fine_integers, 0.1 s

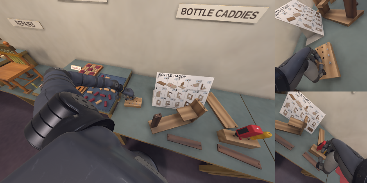R 468 -361 314, 0 1 -100, 88 48 1, 7, tips 18 31 106, 18 63 108, 7 44 74, -10 40 66, -21 39 59. L 417 396 46, 0 0 -100, -75 66 0, 0, tips 18 -36 106, 19 -54 107, 7 -45 63, -10 -42 56, -22 -42 51. Base. Head 40 51. Camera 109 49 725, 48 41 -77, 64 -77 0
46805,-36111,31438,-16027,-27000,-116,706,1762,3131,10638,1793,6295,10760,653,4381,7422,-977,4002,6616,-2146,3916,5933,41744,39592,4637,12879,-28590,28,0,1757,-3560,10584,1923,-5406,10748,667,-4489,6293,-1009,-4247,5574,-2180,-4162,5066,0,0,0,6993,8861

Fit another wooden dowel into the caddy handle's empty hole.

46828,-36103,31431,-16027,-27000,-118,709,1765,3124,10639,1785,6205,10753,571,4383,7377,-979,4004,6594,-2107,3922,5912,41771,39277,6855,12444,-28782,28,0,1776,-3897,10467,1936,-5056,10591,668,-4498,6295,-1057,-4208,5616,-2108,-4077,5122,2,0,-6,6970,8867
